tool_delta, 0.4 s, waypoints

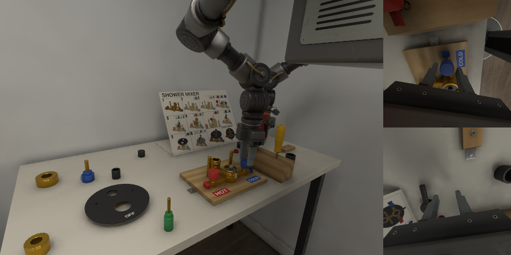R 344 329 940, 0 100 0, 64 0 -77, 40. L 208 308 667, 0 100 0, 23 0 -97, 44. Base. Camera 386, 1 29 96, 100 -4 0

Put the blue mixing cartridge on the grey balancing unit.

R500500501500500499500 L439496450500500470500 B500500500
